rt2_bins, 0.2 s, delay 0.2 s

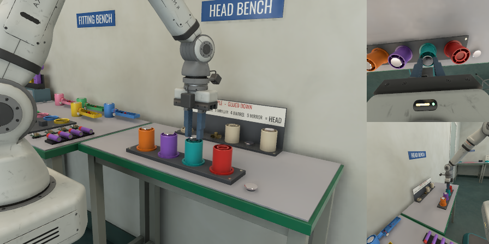R 479 -136 96, -1 0 -100, 0 -100 0, 28. Camera -137 -569 315, 77 59 -24, 61 -79 2

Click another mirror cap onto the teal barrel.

0 129 129 122 128 128 128 255
